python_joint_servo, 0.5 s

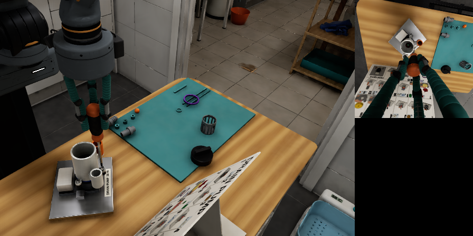R joints -25 23 3 124 -16 64 -68, 453 79 235, -2 2 -100, -79 62 2, 31. Torso joints 776. Base. Camera 880 -180 672, -47 60 -65, 74 67 8
arm.servo_j([-0.440, 0.410, 0.044, 2.159, -0.284, 1.121, -1.191])
arm.gripper.move(0.031)
torso.move(0.776)
base.move(0.000, 0.000, 0.000)

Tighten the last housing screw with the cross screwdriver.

arm.servo_j([-0.592, 0.651, 0.058, 2.139, -0.267, 1.099, -0.143])
arm.gripper.move(0.018)
